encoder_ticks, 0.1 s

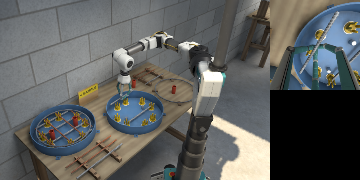R joints 76 62 -82 110 -104 88 88, 468 -265 70, 7 -7 -100, -77 63 -10, 0, tips 0 -4 200, 5 3 199, -4 4 200. Torso joints 370. Base. Camera 353 1060 1073, 2 -82 -57, -100 -5 4
2917,2755,1119,3303,860,3045,3044,0,0,-4,200,5,3,199,-4,4,200,370,0,0,2048

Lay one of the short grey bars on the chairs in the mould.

2904,2747,1115,3298,847,3030,3049,17,0,12,194,-12,-7,191,15,-8,191,370,0,0,2048
